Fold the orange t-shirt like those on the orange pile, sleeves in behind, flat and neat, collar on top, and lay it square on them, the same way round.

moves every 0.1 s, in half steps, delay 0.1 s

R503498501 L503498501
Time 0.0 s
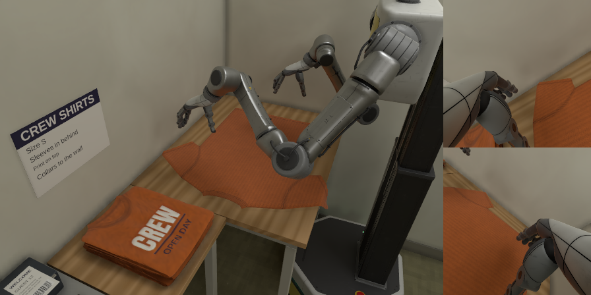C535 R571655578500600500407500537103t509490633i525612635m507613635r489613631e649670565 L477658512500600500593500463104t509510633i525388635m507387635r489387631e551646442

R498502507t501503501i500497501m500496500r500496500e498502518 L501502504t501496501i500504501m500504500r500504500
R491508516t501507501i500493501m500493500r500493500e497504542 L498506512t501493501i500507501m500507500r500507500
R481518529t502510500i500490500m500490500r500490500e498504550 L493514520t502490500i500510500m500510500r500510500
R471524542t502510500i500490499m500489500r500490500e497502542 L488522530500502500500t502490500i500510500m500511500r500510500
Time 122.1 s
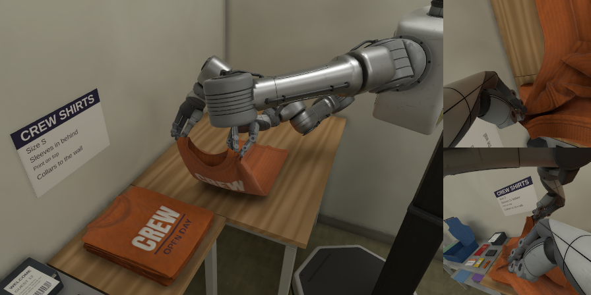C535 R510644449468554422406494534000t516538634i525550634m507552636r488551631e610643539 L467644469461559429540441429000t518454634i527445636m505447635r489449632e505577403

R512498483t506544477 L509496478t506458475 B503500492
R507496490500498500500t506544477 L506496489t506458475
R504498496t506544477 Lt506458475
Rt506544477 Lt506458475
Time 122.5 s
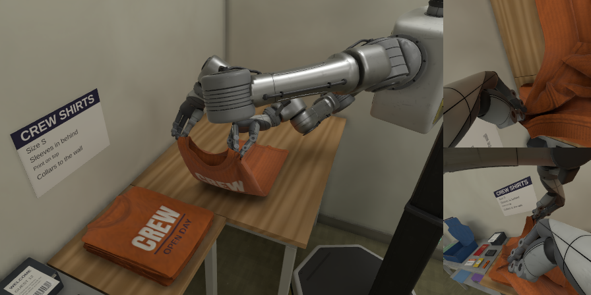C535 R510643449468554422406494534000t516538634i525550634m507552636r488551631e611643539 L467644469461559429540441429000t518454634i527445636m505447635r489449632e504576403

Rt506544477 Lt506458475
Rt506544477 Lt506458475
Rt506544477 Lt506458475
Rt506544477 Lt506458475
Rt506544477 Lt506458475
Rt506544477 Lt506458475
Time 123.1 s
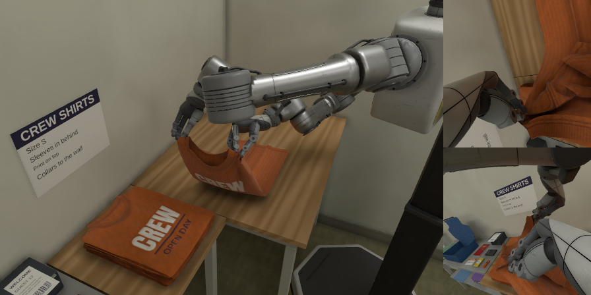C535 R510644449469554422406494534000t516538634i525550634m507552636r488551631e611643539 L467644469461559429540441429000t518454634i527445636m505447635r489449632e504576403

Rt506544477 Lt506458475
Rt506544477 Lt506458475
Rt506544477 Lt506458475
R506498503t506544477 L504496502t506458475
R508494512t506544477e498494516 L510494510t506458475
R515492522499500501500t506544477e498490532 L515492522499500501500t506458475
R522488534t506544477e500484552 L522490537496500501500t506458475
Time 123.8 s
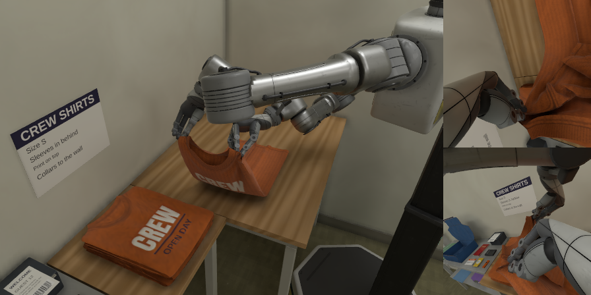C535 R511643451468554422406494534000t516538634i525550634m507552636r488551631e611642543 L468643471461559429540441430000t518454634i527445636m505447635r489449632e503577405

R527488549496500501500t506544477e503478569 L529488547494500503500t506458475
R533488560496500501500t506544477e512478579 L534486559494500503500t506458475
R538490569496500501500t506544477e527490577 L539488567494500503500t506458475
R542494573494498503500t506544477e544502572 L545492573494500503500t506458475
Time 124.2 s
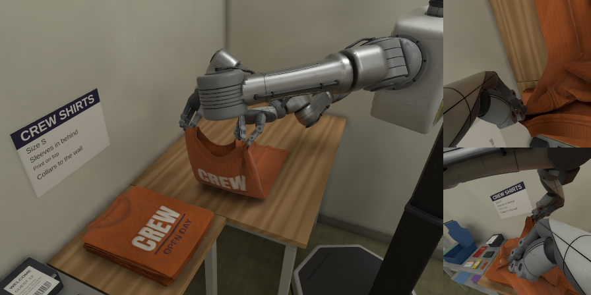C535 R517641463467552421406494535000t516538634i525550634m507552636r488551631e614639559 L474641483460555427541439432000t518454634i527445636m505447635r489449632e500581417

R545498576494498503500t506544477e554508568 L546498575493498504500t506458475
R546502577494500503500t506544477e559506565 L548502576493500504500t506458475e492520596
R546506577494500503500t506544477e565510559 L548506576491500503500t506458475e493500600
R545508573494498503500t506544477e571514548 L545508573491500503500t506458475e496482603
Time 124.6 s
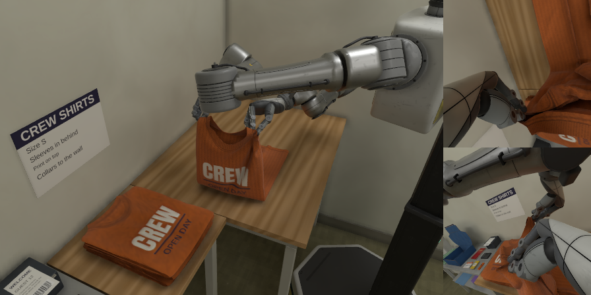C535 R526641479466548419407493535000t516538634i525550634m507552636r488551631e628641572 L484642499459550424542437435000t518454634i527445636m505447635r489449632e498584437

R541514569494498503500t506544477e570512544 L542512570493500504500t506458475e502476600
R537526567494500503500t506544477e567508541 L538522566494500506500t506458475e508476598
R534540564496500501500t506544477 L535536563494500503500t506458475e513480598
R530554560497500503500t506544477 L531552562496500501500t506458475e519488595
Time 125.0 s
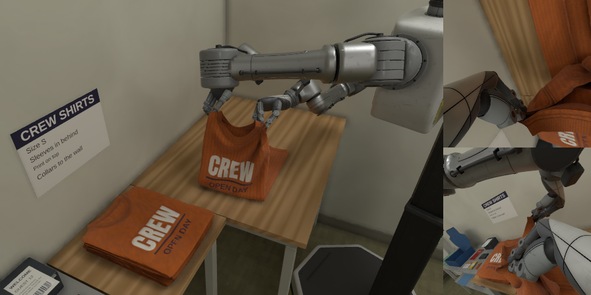C535 R534647494466544417406493535000t516538634i525550634m507552636r488551631e643644581 L491647514458545421544434439000t518454634i527445636m505447635r489449632e499580458

R528566559497500503500t506544477 L528564559499500501500t506458475e524514585
R530574560496500501500t506544477 L530570557499500501500t506458475
R531572562496500501500t506544477 L531570559497502503500t506458475
R533568563t506544477 L533568563499502501500t506458475
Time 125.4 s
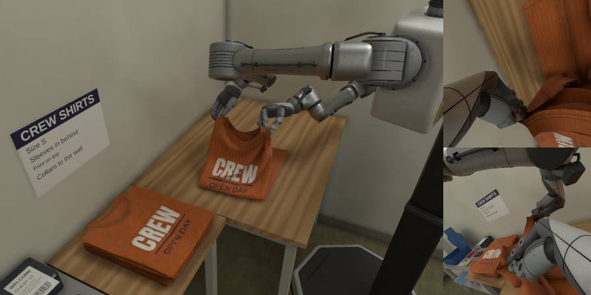C535 R540662507465541416407493535000t516538635i525550634m507552636r488551631e658648583 L497661526458541419546433441000t518454634i527445636m505447635r489449632e505586476

R533562563t506544477 L534564564t506458475
R531558562t506544477 L533560563t506458475
R530554560t506544477 L531556562t506458475
R526548553t506544477 L526548553t506458475
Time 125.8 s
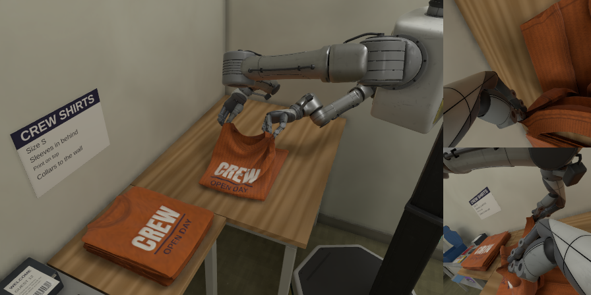C535 R546675520465541416407493535000t516538635i525550634m507552636r488551631e668648585 L504675540458541419546433442000t518454634i527445636m505447635r489449632e515597490

R522538543t506544477 L522540543t506458475
R516528531t506544477 L518530530t506458475
R511520520t506544477 L514520520t506458475
R505510509t506544477 L507508510t506458475
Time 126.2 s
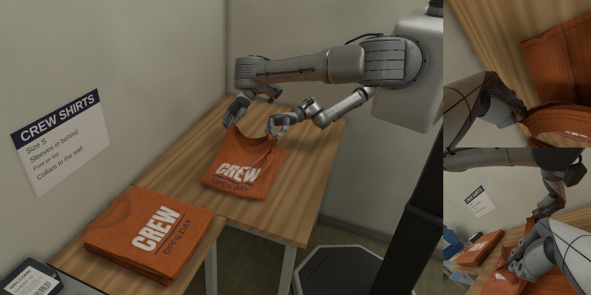C535 R550681528465541416407492535000t516538635i525550634m507553636r488551631e672647587 L507682548457541419546433442000t518454634i527445636m505447635r489449632e523603497

Rt506544477 Lt506458475
R500498497t506544477 Lt506458475
Rt506544477 Lt506458475
Rt506544477 Lt506458475
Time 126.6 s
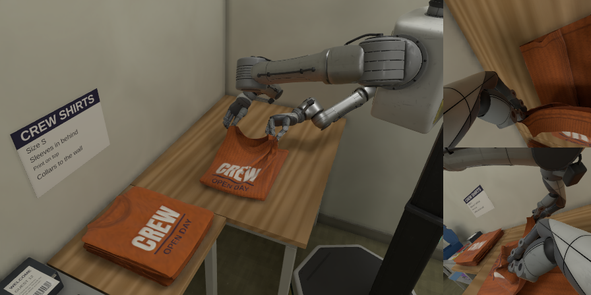C535 R550682529465541416407493535000t516538635i525550634m507553636r488551631e673647587 L508682549457542420545433441000t518454634i527445636m505447635r489449632e523603497

Rt506544477 Lt506458475
R500498497t506544477 L499498496t506458475e503496503
Rt506544477 Lt506458475e503496503
Rt506544477 Lt506458475
Rt506544477 L502500496t506458475
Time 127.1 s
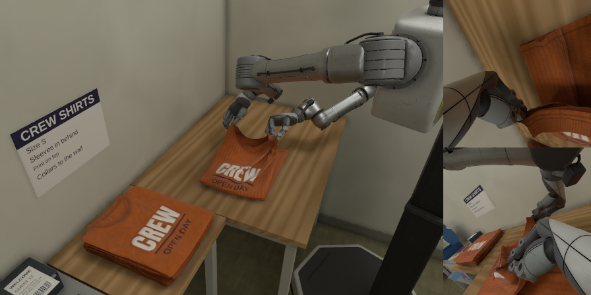C535 R550682528465541416407493535000t516538635i525550634m507553636r488551631e673647586 L507682548457542420545433441000t518454634i527445636m505447635r489449632e523602497

Rt506544477 Lt506458475
Rt506544477 Lt506458475
Rt506544477 Lt506458475
Rt506544477 Lt506458475
Rt506544477 Lt506458475
Rt506544477 Lt506458475
Rt506544477 Lt506458475
Rt506544477 Lt506458475
Rt506544477e502504496 Lt506458475
Rt506544477e506508492 Lt506458475
Rt506544477e506512486 Lt506458475
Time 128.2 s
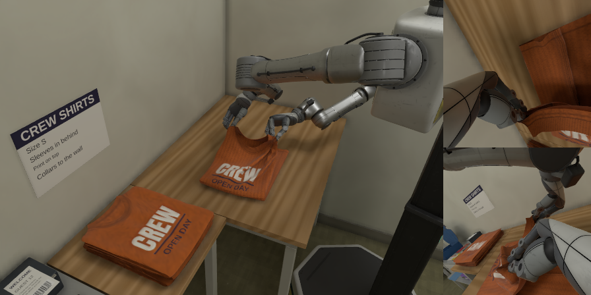C535 R550682529465541416407493535000t516538635i525550634m507553636r488551631e674648585 L507682548457542420545433441000t518454634i527445636m505447635r489449632e523602497

Rt506544477e506514483 Lt506458475
Rt506544477e508520476 Lt506458475
R500498497t506544477e509526466 Lt506458475
Rt506544477e511532456 Lt506458475
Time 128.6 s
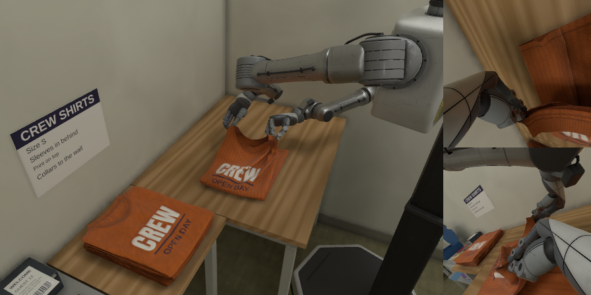C535 R550682528465541416407493535000t516538635i525550634m507553636r488551631e676652580 L507682548457542420545433441000t518454634i527445636m505447635r489449632e523602497

Rt506544477e505522468 Lt506458475
Rt506544477 Lt506458475
Rt506544476 Lt506458475
Rt506544476 Lt506458475
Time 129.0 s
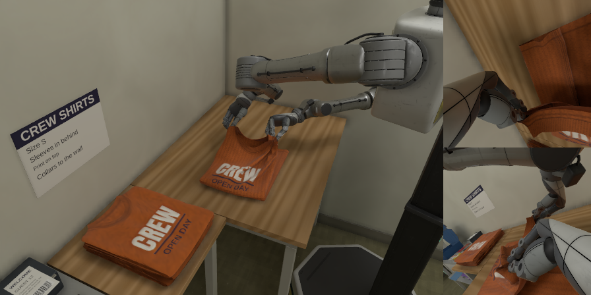C535 R550682528465541416407493535000t516538635i525550634m507553636r488551631e678655575 L507682548457542420545433441000t518454634i527445636m505447635r489449632e523602497

Rt506544477 Lt506458475
Rt506544477 Lt506458475
Rt506544477 Lt506458475
Rt506544477 L503496500t506458475
R503494500t506544477 L506494506t506458475
R506490503t506544477 L507490513t506458475
R506488506t506544477 L511488517t506458475
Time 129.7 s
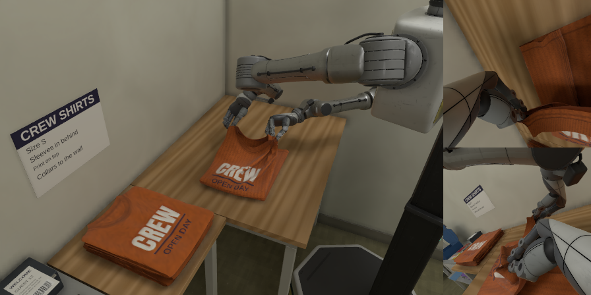C535 R550682528465541416407493535000t516538635i525550634m507553636r488551631e678655575 L508682549457542420545433441000t518454634i527445636m505447635r489449632e523602498

R506486506t506544477 L512486521t506458475
R507486507t506544477 L514484523t506458475
R508486506t506544477 L514484523t506458475
R507484504t506544477 L512484521t506458475
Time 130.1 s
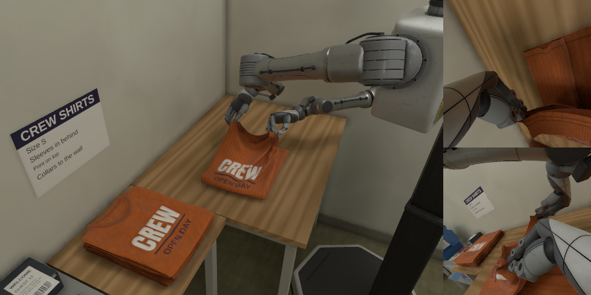C535 R551679531465541416407493535000t516538635i525550634m507553636r488551631e680654577 L510679554457542420545433441000t518454634i527445636m505447635r489449632e527601502

R506486503t506544477 L514486520t506458475
R504488504t506544476 L511488517t506458475
R503492503t506544476 L507490510t506458475
Rt506544477 Lt506458475
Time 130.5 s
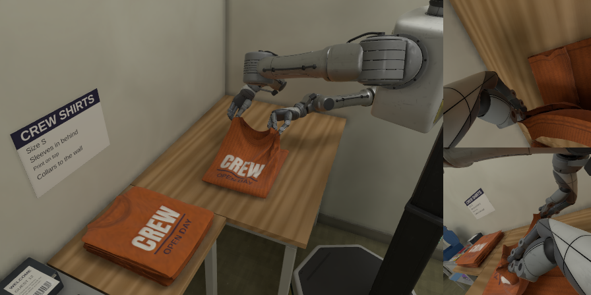C535 R552676532465541416407492535000t516538635i525550634m507553636r488551631e681653578 L512677559457542420545433441000t518454634i527445636m505447635r489449632e530601506

R501498499t506544477 Lt506458475
Rt506544477 Lt506458475
Rt506544477 Lt506458475
Rt506544476 Lt506458475
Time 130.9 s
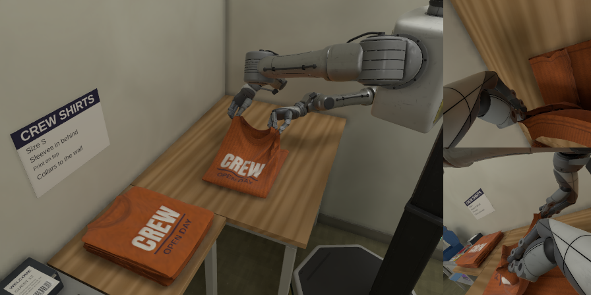C535 R552676532465541416407493535000t516538635i525550634m507553636r488551631e681653579 L513676559457542420545433441000t518454634i527445636m505447635r489449632e530601506

Rt506544476 Lt506458475
Rt506544477 Lt506458475
Rt506544477 Lt506458475
Rt506544477 L501500499t506458475
R503502500500500497500t506544477 L503504503t506458475
R506508506499502496500t506544477 L507510507501500499500t506458475
R510516513499504493500t506544477 L510518513t506458475
R510520516499504490500t506544477 L511522517504500499500t506458475
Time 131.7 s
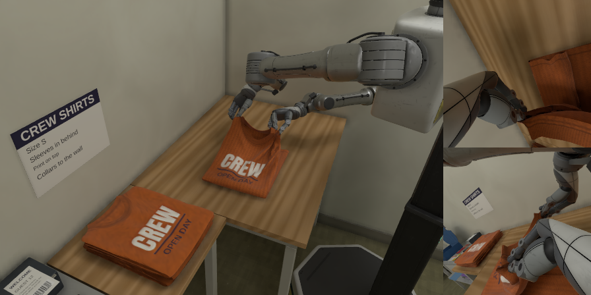C535 R553678533465541416407495536000t516538635i525550634m507553636r488551631e681653579 L513678561458542420545433441000t518454634i527445636m505447635r489449632e532602507

R511522517497504489500t506544477 L512526519504500499500t506458476
R511524517497506489500t506544477 L511528517504500499500t506458476
R511528517497506489500t506544477 L510530516504500499500t506458475
R510528516497504489500t506544477 L508530514506502497500t506458475
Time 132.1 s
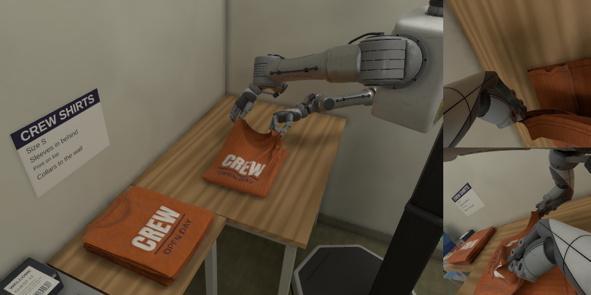C535 R555684538466543416408504540000t516538635i525550634m507553636r488551631e684653578 L516685566459545421545434439000t518454634i527445636m505447635r489449632e540607511

R510530516499504490500t506544477 L508530514t506458475
R510532516499504490500t506544477 L507532513504500499500t506458475
R511532514499504490500t506544477 L508532512504500499500t506458475
R510532516500504492500t506544477 L508532509504500499500t506458475
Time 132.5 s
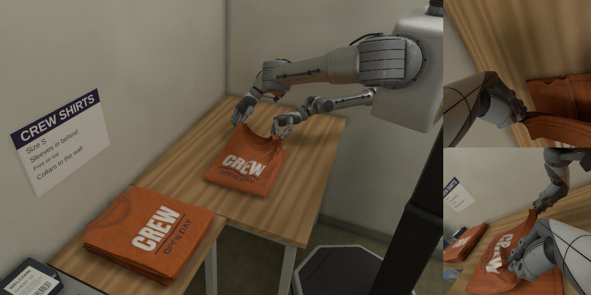C535 R557691542466544417410512542000t516538635i525550634m507553636r488551631e684652579 L517693569459547422543435438000t518454634i527445636m505447635r489449632e548612514

R510534513499504493500t506544477 L508532509506502500500t506458475
R508530512499504493500t506544477 L507528507506502500500t506458475
R505522509500502494500t506544477 L504520504504500499500t506458475
R503514506502502496500t506544477 L503512500t506458475
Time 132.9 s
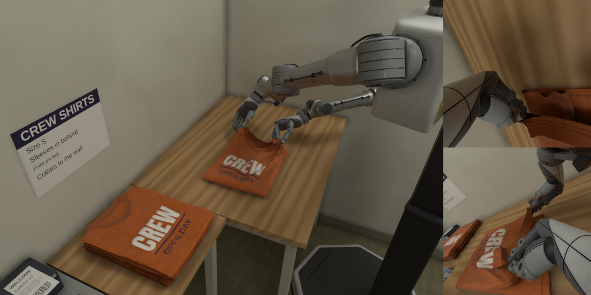C535 R559698545467545417412516544000t517538635i525550634m507553636r488551631e685652579 L518699572459550423543437436000t518454634i527445636m505447635r489449632e556617516

R501506501t506544477 Lt506458475
Rt506544477 Lt506458475
R499498496500500500500t506544477 Lt506458475
Rt506544477 Lt506458475
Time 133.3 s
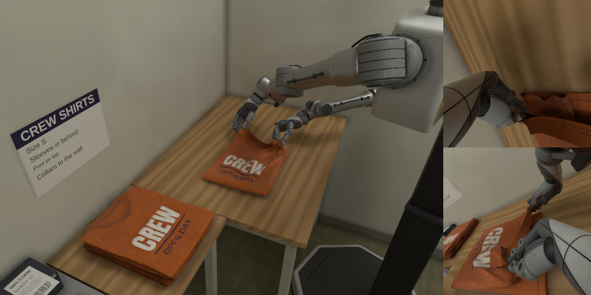C535 R559699546466545417412517545000t517539635i525550634m507553636r488551631e685652579 L519700572459550424543437436000t518454634i527445636m505447635r489449632e558617516

Rt506544477 Lt506458475
Rt506543477 L502496496t506458475
Rt506543477 Lt506458475
Rt506544477 Lt506458475
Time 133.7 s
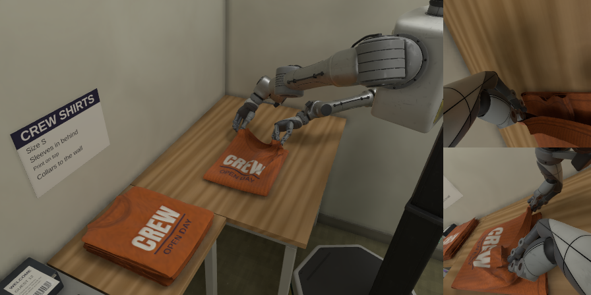C535 R559699546466545417412517545000t517539635i525550634m507553636r488551631e685652579 L519700572459550424543437435000t518454634i527445636m505447635r489449632e558617516

Rt506544477 Lt506458475
Rt506544477 Lt506458475
Rt506543477 Lt506458475
Rt506543477 Lt506458475
Rt506544477 Lt506458475
Rt506544477 Lt506458475
Rt506544477 Lt506458475
Rt506543477 Lt506458475
Rt506543477 Lt506458475
Rt506544477 Lt506458475
Rt506544477 Lt506458475
Rt506544477 Lt506458475
Rt506543477 Lt506458475
Rt506543477 Lt506458475
Rt506544477 Lt506458475
Rt506544477 Lt506458475
Rt506544477 Lt506458475
Rt506543477 Lt506458475
Rt506543477 Lt506458475
Rt506544477 Lt506458475
Rt506543477 Lt506459476m500513493
R501498499t504533484i495487493m499493495r500505501 L502496496501500499500t504470484i494518492m501506496r500495500
R503496500501500499500t500510495i499506500m499509499r500516501 Lt500495495i498497499m501491499r500484501
R503496500503500497500t498490499i500521501m499518499r500520501 L500496497504500499500t497516500i499489499m500483500r500480501
R504496502506500497500t497485501i498523501m499516500r500513499 L501496499506502497500t497521501i500481500m500485500r500482499
